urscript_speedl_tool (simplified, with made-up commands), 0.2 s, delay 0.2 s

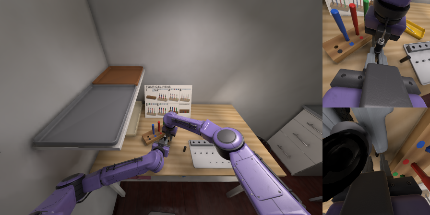R 58 688 455, 0 100 0, -91 0 41, 22. L 24 621 386, 28 50 82, 95 0 -32, 11. Base. Camera 1492, 0 65 76, 100 0 0

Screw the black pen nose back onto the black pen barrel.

right: speedl(in_tool([0.001, -0.001, 0.018, 0.00, 0.00, 0.00]), a=5)
right: rq_move(196)
left: speedl(in_tool([0.000, 0.000, 0.000, 0.00, 0.00, 0.00]), a=5)
left: rq_move(254)
set_base([0.000, 0.000, 0.00])
